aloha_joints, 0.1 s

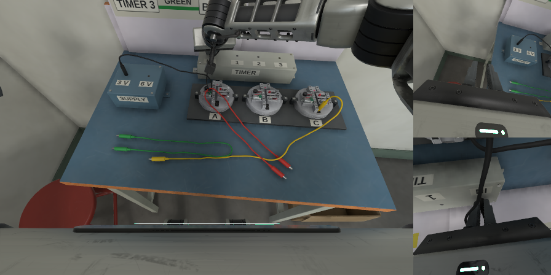R joints 86 9 -106 66 -125 54 -111, 644 -14 82, 63 6 -78, -9 100 0, 10. L joints -20 40 51 138 -119 87 1, 352 420 199, 74 0 -67, -4 -100 -4, 22. Torso joints 396. Base. Head 0 60. Camera 106 0 452, 50 0 -87, 0 -100 0
[-0.352, 0.698, 0.896, 2.414, -2.078, 1.520, 0.024, 0.20, 1.502, 0.150, -1.843, 1.146, -2.177, 0.936, -1.931, 0.09, 0.396, 0.000, 0.000, 0.000, 0.001, 1.052]

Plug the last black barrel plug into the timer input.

[-0.352, 0.696, 0.896, 2.414, -2.078, 1.519, 0.023, 0.20, 1.503, 0.148, -1.843, 1.146, -2.187, 0.936, -1.924, 0.20, 0.396, 0.000, 0.000, 0.000, -0.001, 1.050]
